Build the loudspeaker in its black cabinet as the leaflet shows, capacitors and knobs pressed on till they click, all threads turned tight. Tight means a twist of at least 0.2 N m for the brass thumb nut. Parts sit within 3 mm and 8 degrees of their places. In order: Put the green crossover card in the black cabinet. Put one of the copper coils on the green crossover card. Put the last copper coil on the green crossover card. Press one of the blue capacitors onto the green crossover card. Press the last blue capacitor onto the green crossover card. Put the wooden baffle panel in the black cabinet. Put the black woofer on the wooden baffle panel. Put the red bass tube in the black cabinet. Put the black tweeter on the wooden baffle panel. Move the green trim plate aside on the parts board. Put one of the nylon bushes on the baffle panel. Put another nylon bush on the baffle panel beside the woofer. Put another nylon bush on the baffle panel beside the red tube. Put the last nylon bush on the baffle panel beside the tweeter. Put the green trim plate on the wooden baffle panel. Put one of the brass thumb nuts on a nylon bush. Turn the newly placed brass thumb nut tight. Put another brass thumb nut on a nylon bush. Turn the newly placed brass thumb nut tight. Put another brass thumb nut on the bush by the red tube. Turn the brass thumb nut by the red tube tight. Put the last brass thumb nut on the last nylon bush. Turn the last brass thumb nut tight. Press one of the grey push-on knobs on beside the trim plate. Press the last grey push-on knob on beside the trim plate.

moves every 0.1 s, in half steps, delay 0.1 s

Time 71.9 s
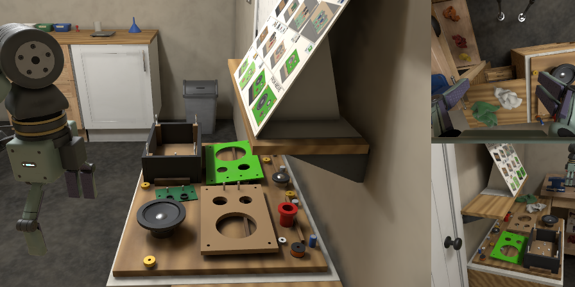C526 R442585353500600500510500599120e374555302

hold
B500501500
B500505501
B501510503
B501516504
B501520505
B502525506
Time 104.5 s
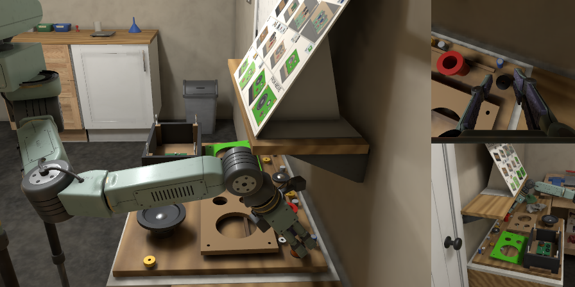C526 R543633401553582521538499408042e421597393

hold
hold
R500498500500500500460
R500500500500500500460
R500500500500500500460
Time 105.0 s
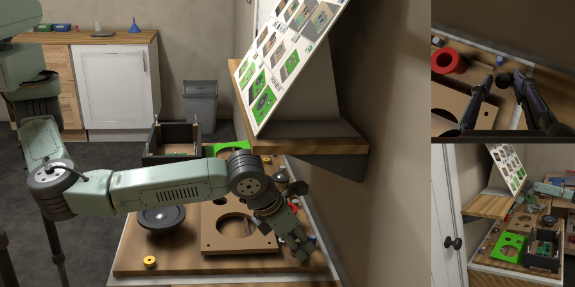C526 R543635401551584520538500408042e422596393

hold
hold
hold
R500500500500500500460
hold
hold
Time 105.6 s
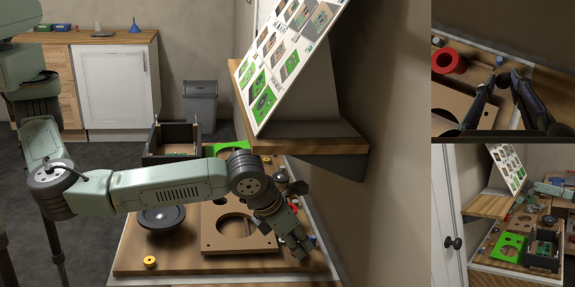C526 R543635401551584520538500408030e422596393

hold
R498498500500500498500
R490482502504498492500
R476462505507496484500
R453446516507488482500
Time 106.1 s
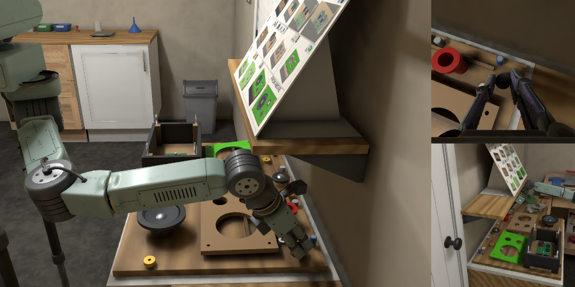C526 R542634401553582521538499408029e420597392

R431440531505480482500
R420446549499474484500
R418454561496472488500
R421466573492472492500
R427474579488474496500
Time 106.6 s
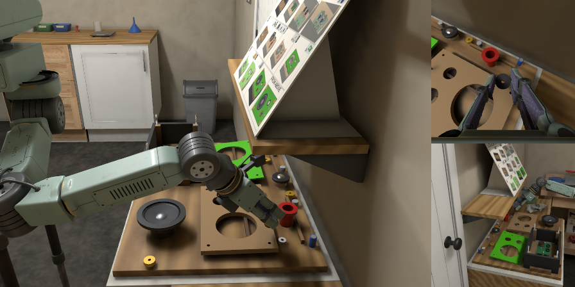C526 R525620410560573532553493415029e401600385

R431474587488474500500e472494493
R438470591488474504500
R446468592488476508500
R452464592490476512500
R456464594493476514500
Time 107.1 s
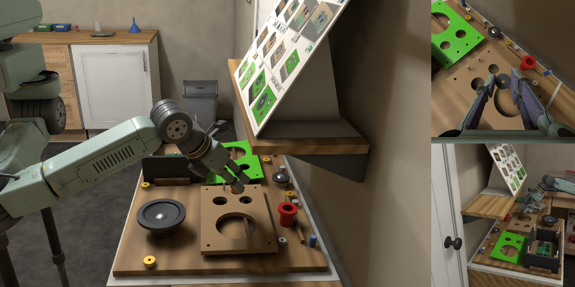C526 R508613433552577536570485430029e395596383

R456464596495476516500
R456466596497478514500
R454468598497476514500
R452474598498476512500
R452480596500476512500
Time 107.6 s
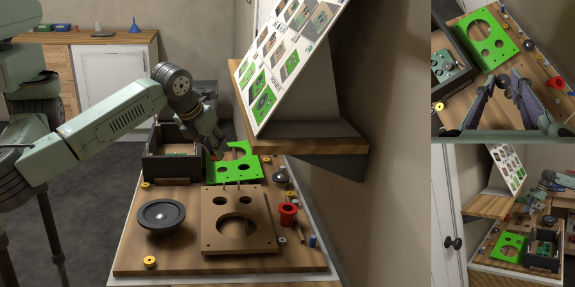C526 R496604457535585540584491447029e404584385

R450488596502476510500
R448496596502476508500
R446514592502476506500
R445530586504476504500
R449550576506478502500
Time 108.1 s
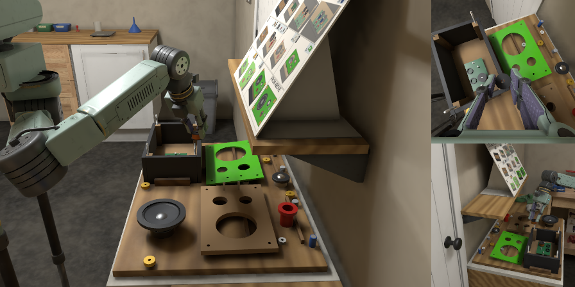C526 R481603484517587547595498468029e417581390

R449568570506478500500
R454576560506480500500
R462572550506484500500
R475560531504490500500
R487544515502494500500
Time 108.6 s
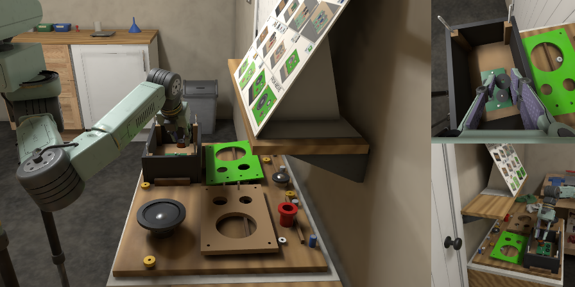C526 R469620501508584553599500485029e421593392

R494524506
hold
R500500500
hold
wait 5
R502502496
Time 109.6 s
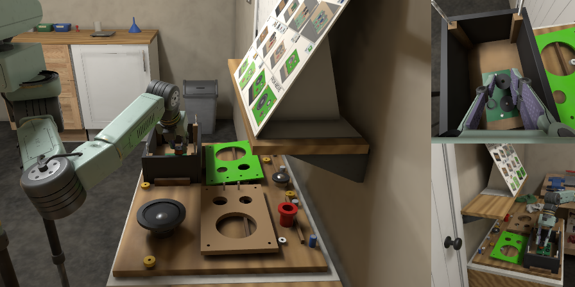C526 R468625502508584554599500486029e421595392

R502502494
hold
R500502500
R500504500
R500504500
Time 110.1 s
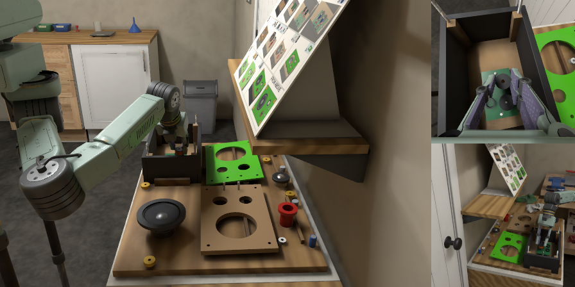C526 R468626501508584554599500486029e420595392

R500504500
R500504500
R500504500
hold
hold
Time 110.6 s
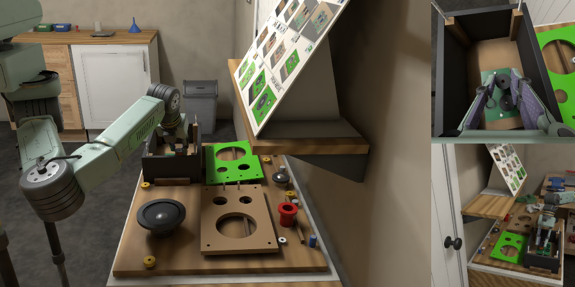C526 R468627501508584554599500486029e420596392

hold
R500510500
R500518500
R500516500
R500508500500500500510
hold
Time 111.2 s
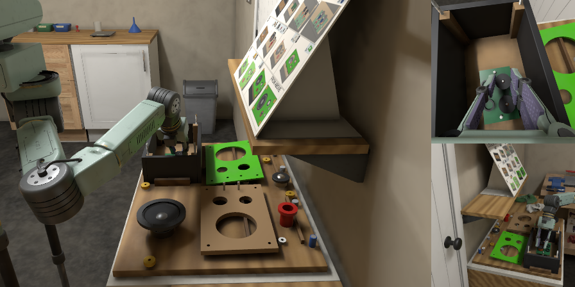C526 R468629501508584554599500486029e419597392

hold
hold
R500496500
R502474500500500498500
R506448502500502496500
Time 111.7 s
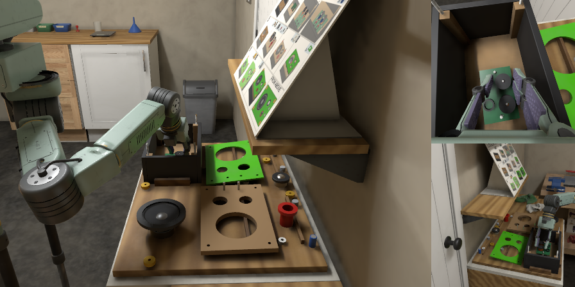C526 R468628501508584554599499486039e420596392

R520426509500506494500
R541420516500510492487
R563432524504514492500
R577456527508516492500
R589482530510518490500
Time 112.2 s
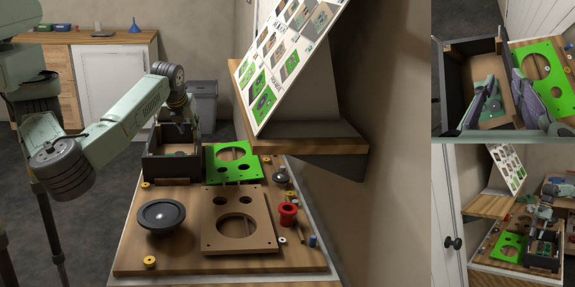C526 R478611505517583554597494478031e426586395

R597502532512520488500
R595516532514520487500
R593522532513520485500
R595528532513520485500
R593528530515520485500
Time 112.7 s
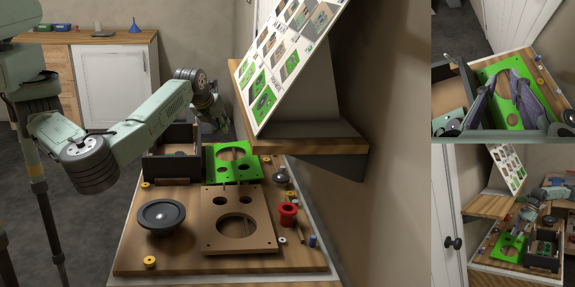C526 R503613513535574557591487461026e436587402

R595530530516520487500
R595532530516518489500
R597534530516518493500
R593532526514516497500
R595526526508514504500
